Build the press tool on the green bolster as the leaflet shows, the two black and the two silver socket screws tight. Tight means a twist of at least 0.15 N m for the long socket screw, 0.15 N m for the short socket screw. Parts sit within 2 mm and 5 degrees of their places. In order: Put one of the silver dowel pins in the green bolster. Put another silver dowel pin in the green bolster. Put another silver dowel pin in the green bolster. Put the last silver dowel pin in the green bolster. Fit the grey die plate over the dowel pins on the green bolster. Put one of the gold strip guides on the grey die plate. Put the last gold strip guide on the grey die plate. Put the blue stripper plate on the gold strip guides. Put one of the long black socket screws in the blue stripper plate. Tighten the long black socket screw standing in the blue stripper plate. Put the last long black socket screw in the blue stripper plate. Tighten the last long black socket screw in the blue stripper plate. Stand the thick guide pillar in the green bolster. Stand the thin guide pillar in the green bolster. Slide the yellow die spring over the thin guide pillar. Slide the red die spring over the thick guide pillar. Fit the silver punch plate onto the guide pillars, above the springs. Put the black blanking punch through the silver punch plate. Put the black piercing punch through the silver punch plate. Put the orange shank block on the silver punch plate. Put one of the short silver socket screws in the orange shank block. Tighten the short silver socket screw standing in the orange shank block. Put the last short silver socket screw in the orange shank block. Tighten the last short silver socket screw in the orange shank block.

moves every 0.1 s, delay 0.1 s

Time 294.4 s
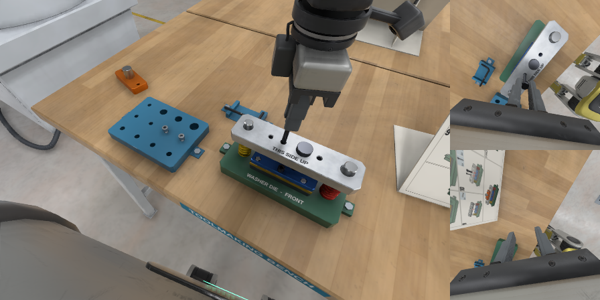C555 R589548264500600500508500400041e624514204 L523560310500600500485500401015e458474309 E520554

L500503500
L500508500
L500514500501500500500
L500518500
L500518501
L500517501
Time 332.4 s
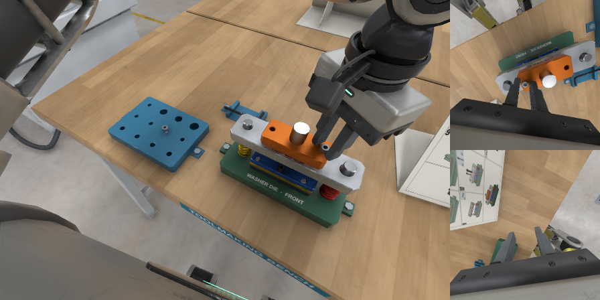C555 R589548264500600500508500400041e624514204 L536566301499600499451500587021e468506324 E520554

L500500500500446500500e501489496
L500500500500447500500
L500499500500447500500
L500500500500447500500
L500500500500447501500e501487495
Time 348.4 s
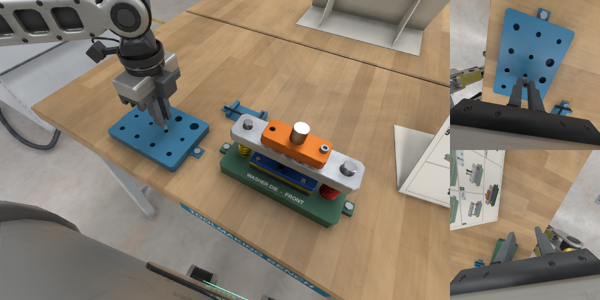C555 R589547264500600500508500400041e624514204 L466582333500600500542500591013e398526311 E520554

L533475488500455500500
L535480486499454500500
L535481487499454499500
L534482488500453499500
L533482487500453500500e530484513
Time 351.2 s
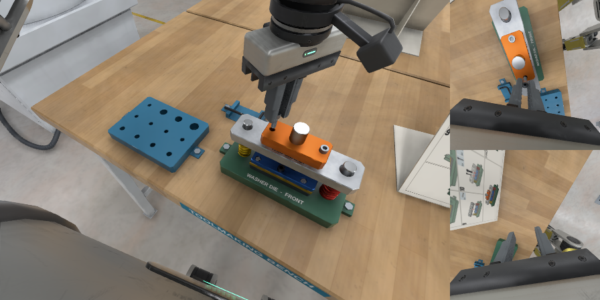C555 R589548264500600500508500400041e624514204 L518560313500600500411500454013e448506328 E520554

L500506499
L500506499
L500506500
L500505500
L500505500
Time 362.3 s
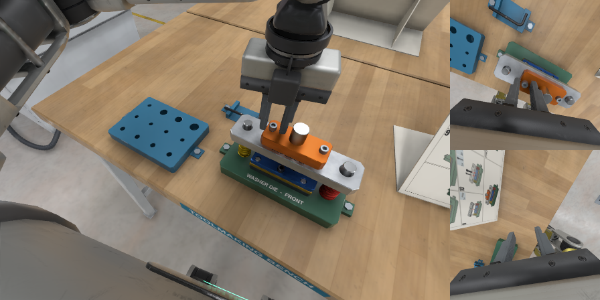C555 R589548264500600500508500400041e624514204 L518566313500600500598500481021e449521330 E520554

L500500500499447501500e498495500
L500500500500447501500
L500499500500446500500
L500499500500446500500e500493499
L500500500499447500500
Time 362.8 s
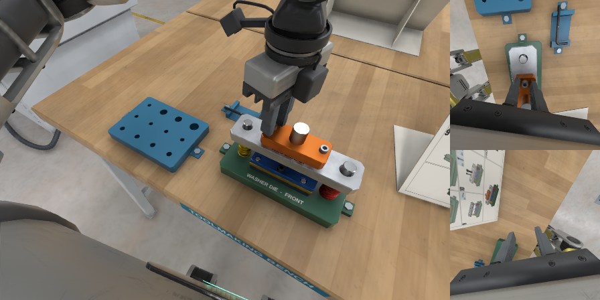C555 R589548264500600500508500400041e624514204 L518566313501600500561500579021e448517330 E520554

L500500499499447500500
L500500500499447501500
L500500500499447501500
L500500500500446500500e500493499
L500500500500446500500
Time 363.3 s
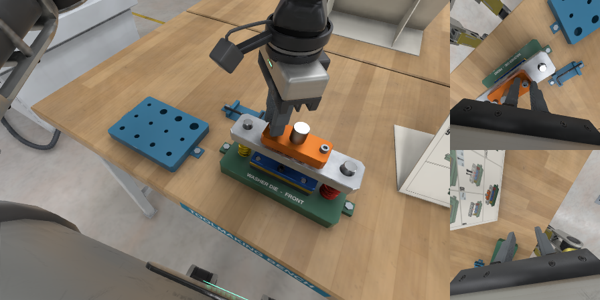C555 R589547264500600500508500400041e624514204 L518566313501600499476501597021e448516329 E520554

L500500500499447500500
L500500500499447500500e500494499
L500499500499447501500
L500499500499447501500
L500500500500446500500e499494499
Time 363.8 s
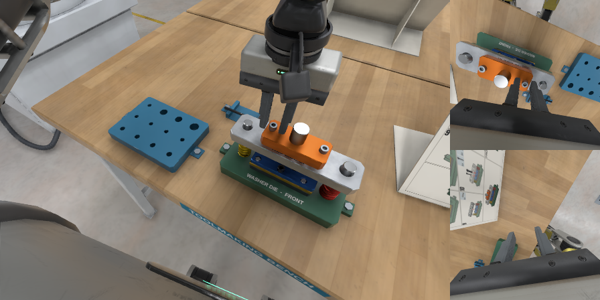C555 R589548264500600500508500400041e624514204 L518566313500600499402500522021e447513329 E520554

L500500500500446500500
L500500500500447500500e500491498
L500500500499447500500
L500500500499447500500
L500500500500450500500
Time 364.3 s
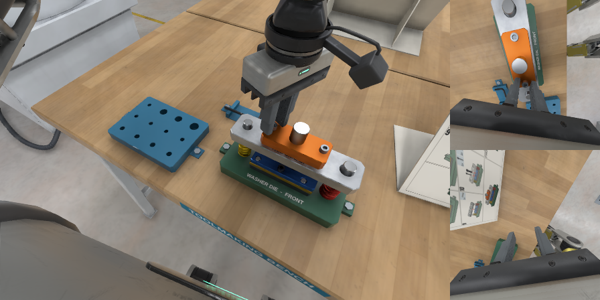C555 R589548264500600500508500400041e624514204 L518566313501600500423500437021e447509328 E520554

L500500500500469500500
L500500500500489500500
L500500500
hold
L500500500500504500479
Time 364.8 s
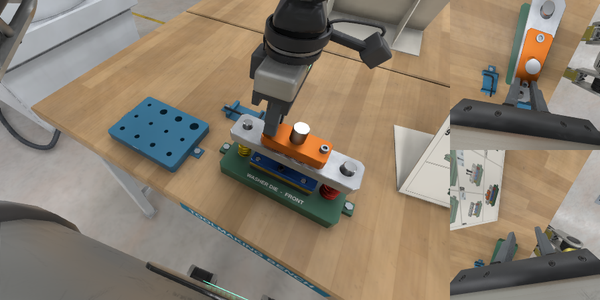C555 R589548264500600500508500400041e624514204 L518566313501600500452500412021e447508328 E520554

L500500500500523500500
L500500500500544500500e500504501
L500500500500554500500
L500500500501555500500
L500500500501555500500
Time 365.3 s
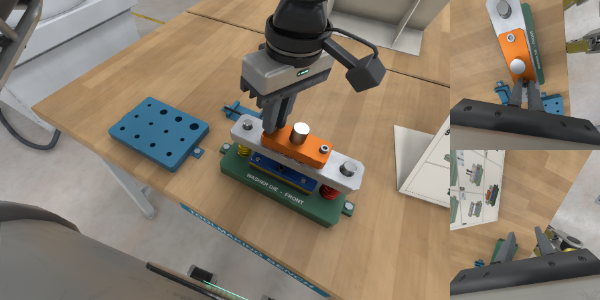C555 R589548264500600500508500400041e624514204 L518566313500600500409500459012e447510328 E520554

L500500500501556500500e500505501
L500500500500556500500
L500500500500555500500
L500500500501555500500e500505501
L500500500501555500500
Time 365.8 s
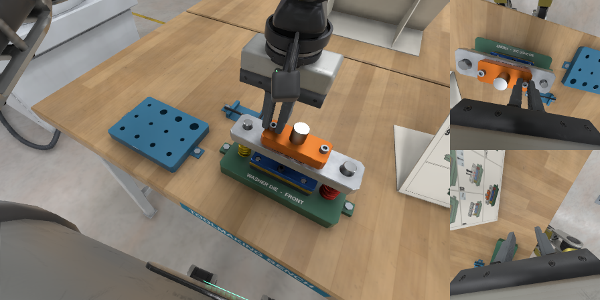C555 R589548264500600500508500400041e624514204 L518566313500600500419500559012e448514329 E520554

L500500500501555500500
L500500500501556500500e501503500
L500500500501556500500
L500500500501555500500
L500500500501555500500
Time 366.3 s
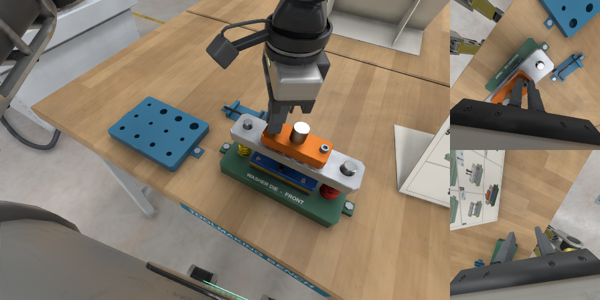C555 R589547264500600500508500400041e624514204 L518566313501600500510499600012e448516329 E520554

L501500500501555500500e502501500
L501500500501556500500
L500500500501556500500
L500500500500555500500
L500500500500555500500
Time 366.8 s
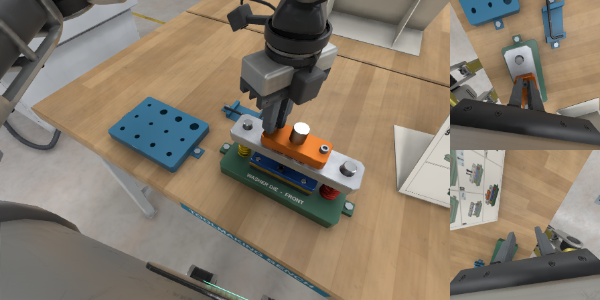C555 R589548264500600500508500400041e624514204 L518566313501600500591499541012e448518330 E520554

L500500500501555500500e501501500
L500500500501555500500
L500500500501556500500
L500500500500556500500
L500500500500555500500
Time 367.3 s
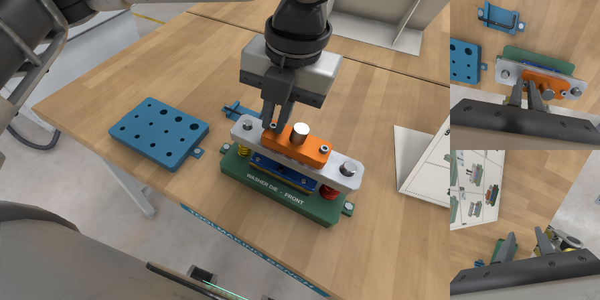C555 R589548264500600500508500400041e624514204 L518566313501600500575499434012e448521330 E520554

L500500500500555500500e501502500
L500500500501555500500
L500500500501550499500
L500500500500521500500
L500500500500489500510
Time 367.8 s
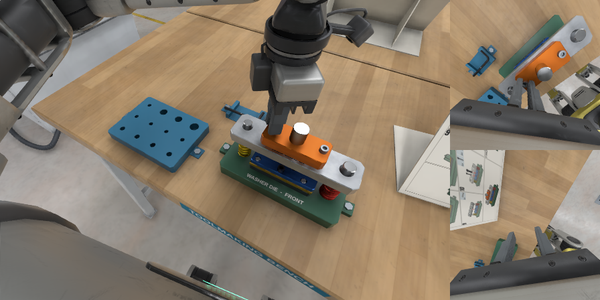C555 R589548264500600500508500400041e624514204 L518566313501600500501500400012e449523330 E520554

L500500500500465500509e498495500
L500500500499452500500
L500500500499447500500
L500500500499447500500
L500500500500447500500
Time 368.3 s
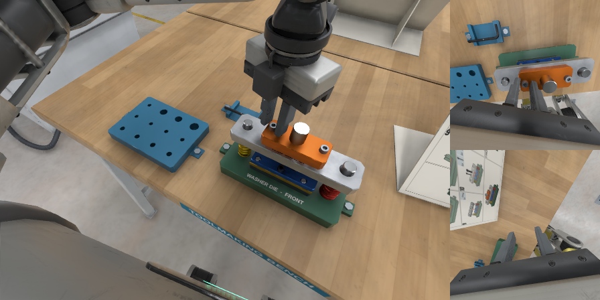C555 R589548264500600500508500400041e624514204 L518566313501600500569499428021e448521330 E520554

L500500500500446500500e498495500
L500500500499446500500
L500499500499447500500
L500500500499447500500e501494499
L500500500500447500500
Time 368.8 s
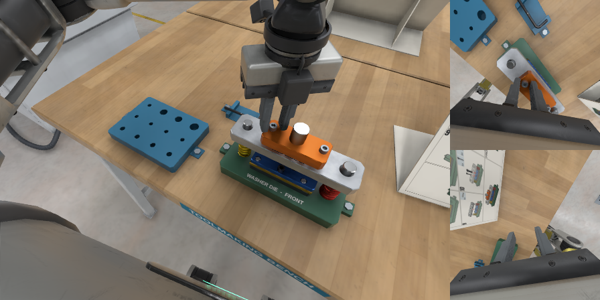C555 R589548264500600500508500400041e624514204 L518566313501600500598499520021e448520330 E520554

L500500500500446500500
L500500500499446500500
L500500500499447500500
L500500500499447500500e501492499
L500500500499447500500
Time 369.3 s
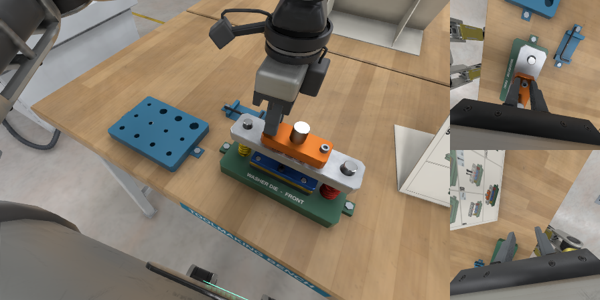C555 R589547264500600500508500400041e624514204 L518566313501600501535499594021e448517330 E520554

L500499500499447500500
L500500500499446500500
L500500500500446500500
L500500500500447500500e500493499
L500499500499447500500
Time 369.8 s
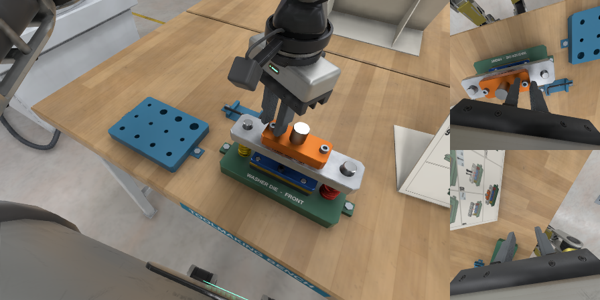C555 R589548264500600500508500400041e624514204 L518566313500600501440500580021e448515329 E520554

L500499500499447500500
L500500500499447500500
L500500500499446500500e498493499
L500500500500446500500
L500500500500447500500
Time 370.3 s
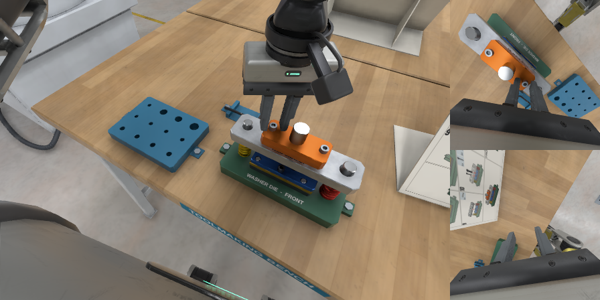C555 R589548264500600500508500400041e624514204 L518566313500600500400500491021e448512329 E520554

L500500499499447500500
L500500500499446500500e499491498
L500500500500450500500
L500500500500469500500
hold
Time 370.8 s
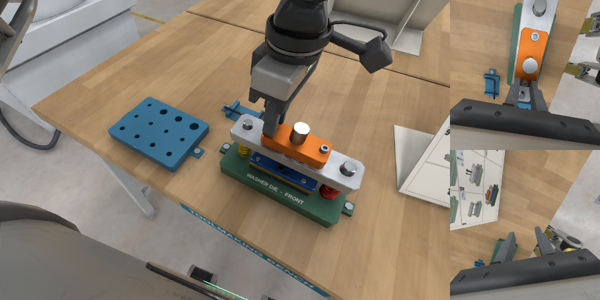C555 R589548264500600500508500400041e624514204 L518566313500600500448500414021e447508328 E520554

hold
L500500500500500500500
hold
L500500500500504500479
L500500500500523500500
L500500500500544500500
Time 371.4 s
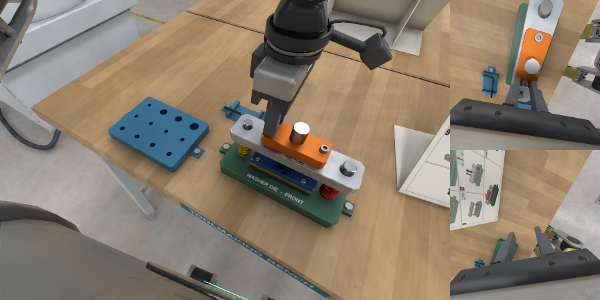C555 R589548264500600500508500400041e624514204 L518566313500600500446500416013e447508328 E520554

L500500500500553499500
L500500500500555499500e499505501
L500500500501556500500
L500500500501556500500
L500500500500555500500
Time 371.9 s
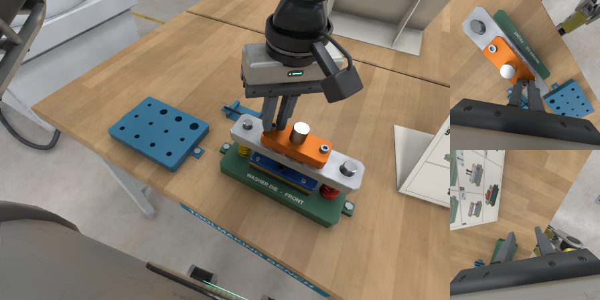C555 R589548264500600500508500400041e624514204 L518566313500600500400500500012e447511329 E520554

L500500500500555500500
L500500500500555499500e500502500
L500500500500555499500
L500500500501555499500
L500500500501555500500
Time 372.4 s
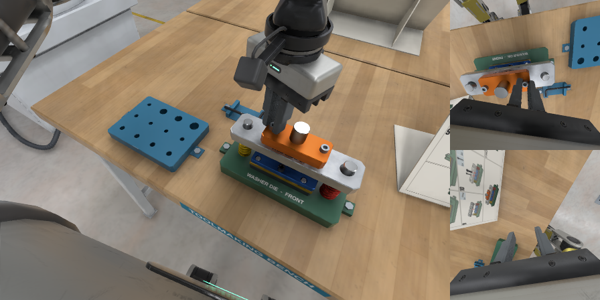C555 R589547264500600500508500400041e624514204 L518566313500600499449501586012e447514329 E520554

L500500500500555500500
L500500500500556500500
L500500500501556500500e502501500
L500500500501555500500
L500500500500555499500
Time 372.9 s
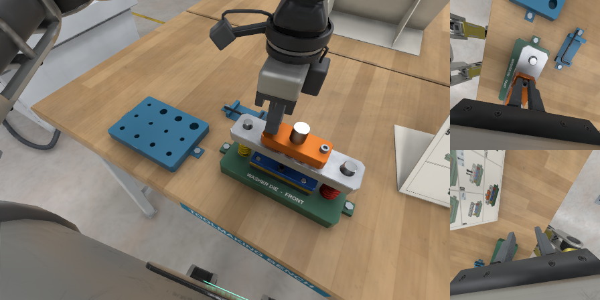C555 R589547264500600500508500400041e624514204 L518566313500600500558500582012e448517330 E520554

L500500500500555499500
L500500500500555500500
L500500500501555500500e501501500
L500500500501556499500
L500500500500556499500
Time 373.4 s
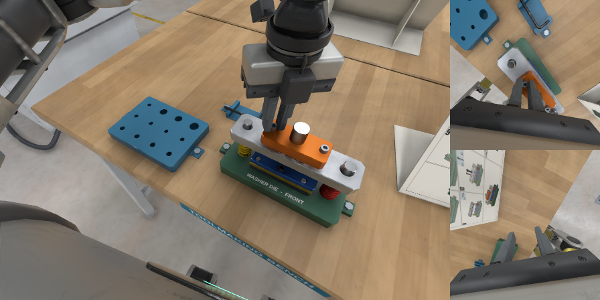C555 R589547264500600500508500400041e624514204 L518566313500600500600500502012e449520330 E520554

L500500500500555500500
L500500500500555500500e501502500
L500500500500555499500
L500500500501555499500
L500500500501555499500
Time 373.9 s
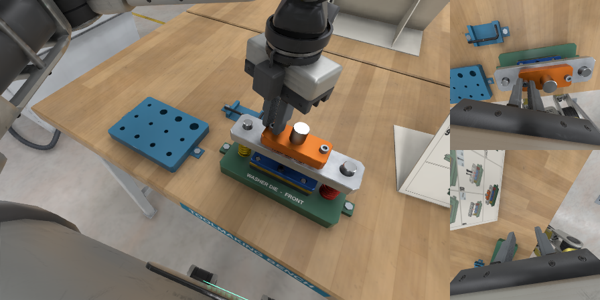C555 R589548264500600500508500400041e624514204 L518566313500600500552499415012e449522330 E520554

L500500500500550500500e500500500
L500500500500521500500
L500500500500489500510
L500500500500465500509
L500500500500452501500
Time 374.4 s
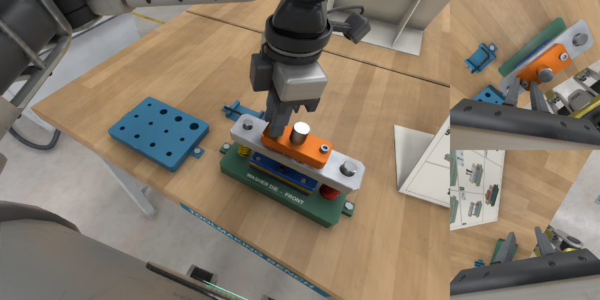C555 R589548264500600500508500400041e624514204 L518566313501600500518500402022e449522330 E520554

L500500500500447501500
L500500500500447500500e498495500
L500500500500447500500
L500500500499446500500
L500500500499446500500
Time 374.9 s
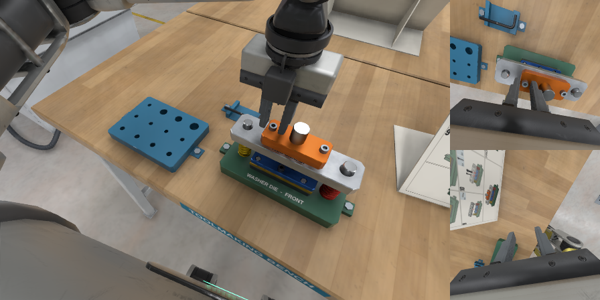C555 R589548264500600500508500400041e624514204 L518566313500600500592500461021e449521330 E520554

L500500500500447500500e498496500
L500500500500447500500
L500500500499447501500
L500500500499446501500e499495500
L500500500500446500500
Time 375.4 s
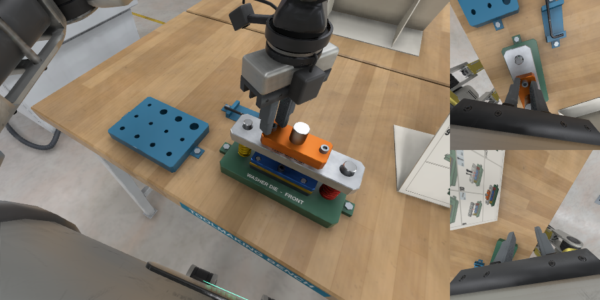C555 R589548264500600500508500400041e624514204 L518566313500600499582501557021e448520330 E520554

L500499500500447500500
L500500500499447500500e499493499
L500500500499447500500
L500500500500447500500
L500500500500446501500
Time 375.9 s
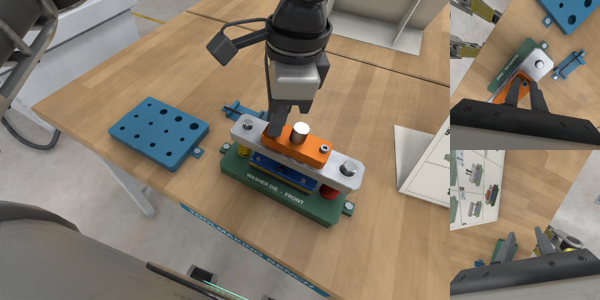C555 R589548264500600500508500400041e624514204 L518566313501600499495501600021e448516330 E520554

L500500500499446501500
L500500500499447500500
L500500500500447500500e499493499
L500500499500447500500
L500499499500447500500
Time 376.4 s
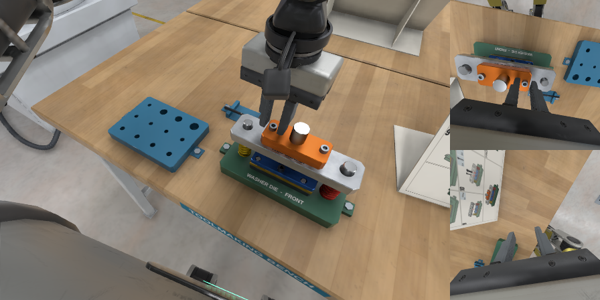C555 R589548264500600500508500400041e624514204 L518566313500600500413500549021e448514329 E520554

L500500500499446500500
L500500501499446500500e498493499
L500500501500447500500
L500499500500447500500
L500500499499447500500e500492498
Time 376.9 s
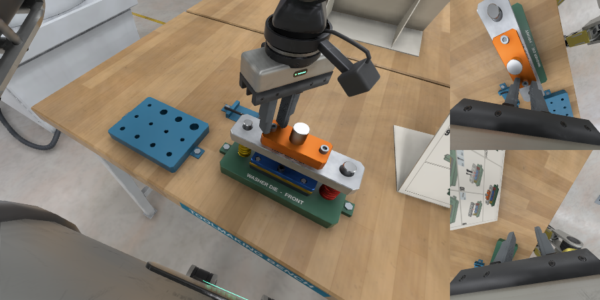C555 R589548264500600500508500400041e624514204 L518566313501600500412500453021e447511329 E520554

L500500500499450500500
L500500500500469500500
L500500500500489500500
hold
hold
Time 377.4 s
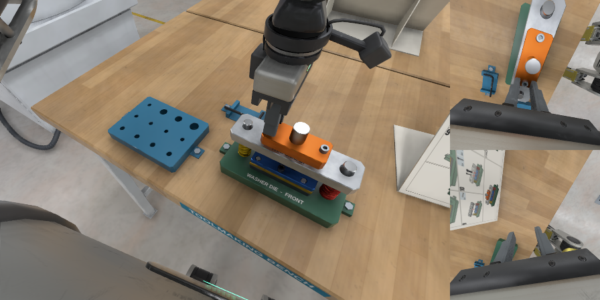C555 R589548264500600500508500400041e624514204 L518566313501600500452500412021e447508328 E520554

L500500500500523500479
L500500500501546500500
L500500500501554500500
L500500500501554500500e501504501
L500500500500554500500
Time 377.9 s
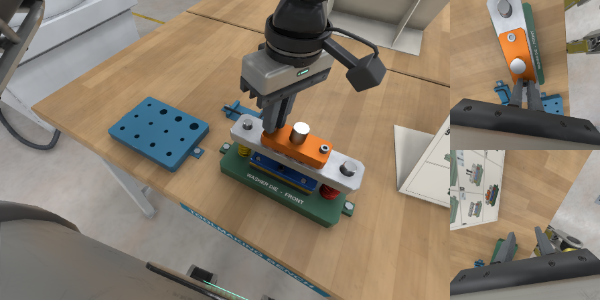C555 R589548264500600500508500400041e624514204 L518566313500600500409500458011e447511329 E520554

L500500500500555500500
L500500500501555500500
L500500500501552499500
L500500500500539500500e500502500
L500500500500525500500
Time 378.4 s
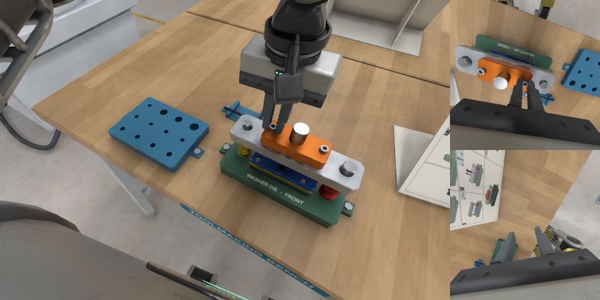C555 R589548264500600500508500400041e624514204 L518566313501600500415501552011e447514329 E520554

L500500500500519500500
L500500500500518500500
L500500500500518500500
L500500500500520500500
L500500500501533500500
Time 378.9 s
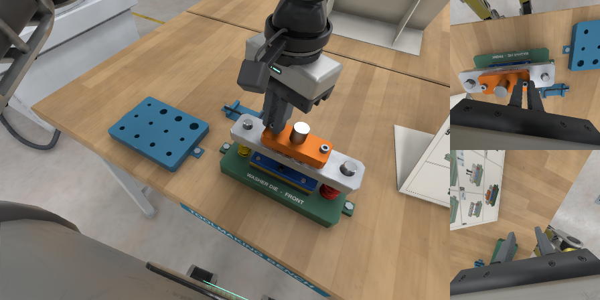C555 R589547264500600500508500400041e624514204 L518566313501600500440501580011e447515329 E520554

L500500500501545500500e501501500
L500500500500544500500
L500500500500535500500
L500500500500524500500
L500500500500515500500
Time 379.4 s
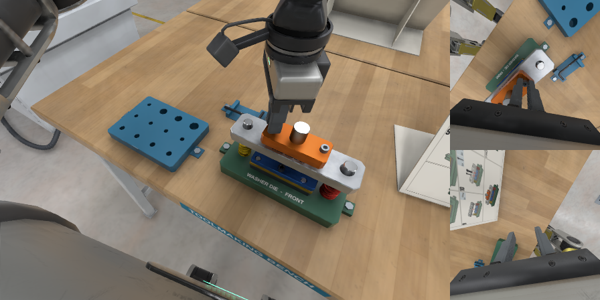C555 R589547264500600500508500400041e624514204 L518566313501600500505500600011e448516329 E520554

L500500500500511499500
L500500500500510499500
L500500500501510500500
L500500500501512500500
L500500500500520500500
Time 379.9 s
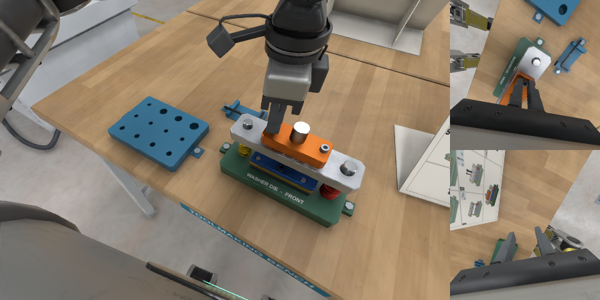C555 R589547264500600500508500400041e624514204 L518566313501600500527500596011e448517330 E520554

L500500500500526500500
L500500500500522500500
L500500500500515500500
L500500500500495500500
hold
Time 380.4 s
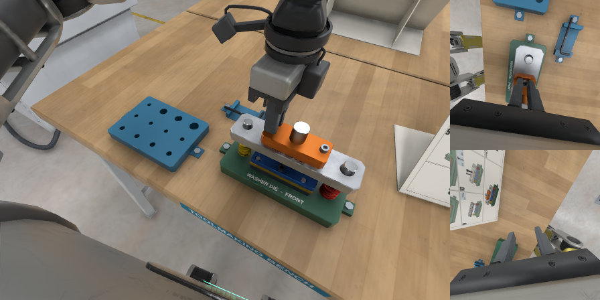C555 R589547264500600500508500400041e624514204 L518566313501600499557500582011e448518330 E520554

hold
hold
hold
L500500500500511500500
L500500500500523500500
L500500500501527500500
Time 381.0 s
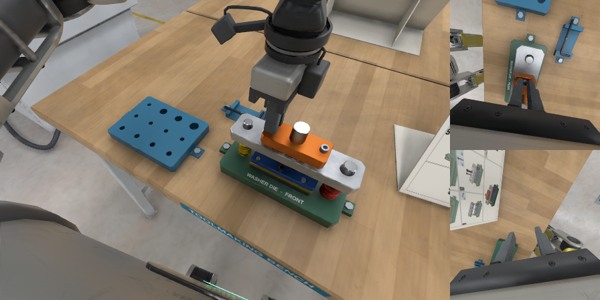C555 R589547264500600500508500400041e624514204 L518566313501600499559500581011e448519330 E520554

L500500500501525500500
L500500500500516500500
hold
hold
L500500500500501500510
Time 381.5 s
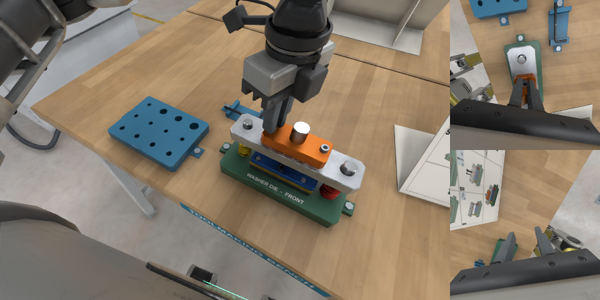C555 R589547264500600500508500400041e624514204 L518566313501600499580500560012e448520330 E520554

hold
hold
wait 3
L497486500500500500511
L491474500500500500534
L473474501e475484497
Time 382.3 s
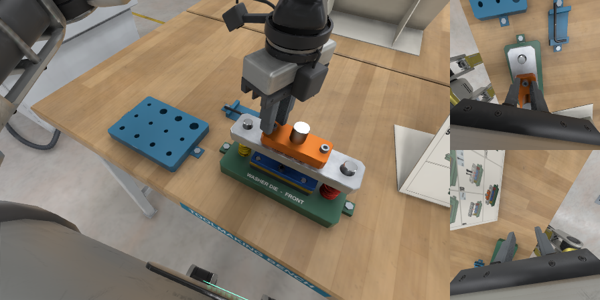C555 R589547264500600500508500400041e624514204 L518564313500600499580500560022e448519330 E520554

L455480502500500500540
L445486503500500500540
L442490503500500500520
L441492503
L441493503500500501500
